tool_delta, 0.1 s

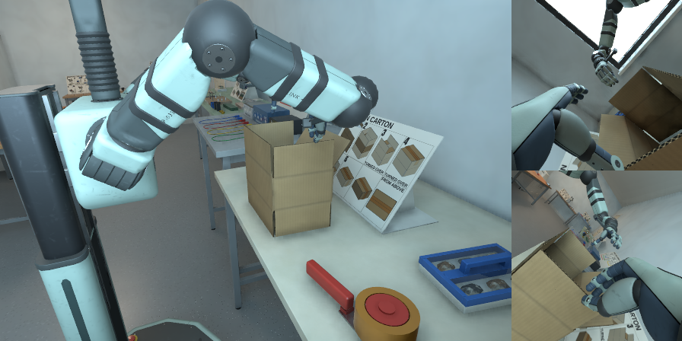R 134 205 707, -8 90 43, -16 -44 88, 5, tips 13 30 104, 18 48 105, 3 48 105, -10 49 102. L 75 179 959, 21 85 -48, -35 52 78, 81, tips 13 31 89, 18 -110 90, 3 -111 91, -11 -111 88. Base. Camera 1282, -2 38 93, 100 5 0

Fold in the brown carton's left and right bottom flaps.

R483494520493499501500t500500500i500499500m500500499r500501500 L495501510515500501500t499500500i500500500m500500500r500500500 B500500500
